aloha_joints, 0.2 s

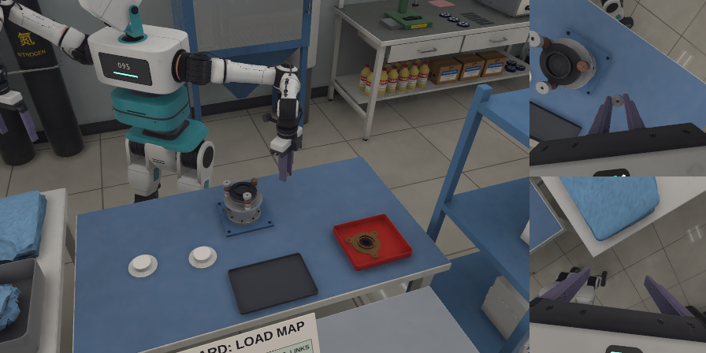R joints -27 129 23 115 -61 69 -143, 395 -321 226, 0 0 -100, 0 -100 0, 128. L joints 108 123 -99 107 82 -98 63, 185 613 146, 0 0 -100, -98 20 0, 27. Torso joints 388. Base. Camera 1271 948 1068, -72 -27 -63, -35 94 0
[1.885, 2.153, -1.729, 1.871, 1.435, -1.719, 1.093, 0.21, -0.465, 2.259, 0.406, 2.008, -1.059, 1.196, -2.504, 1.00, 0.388, 0.000, 0.000, 0.000]

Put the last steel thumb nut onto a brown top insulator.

[1.750, 2.109, -1.582, 1.961, 1.535, -1.736, 1.639, 0.13, -0.464, 2.259, 0.407, 2.006, -1.057, 1.198, -2.506, 1.00, 0.387, 0.000, 0.000, 0.000]
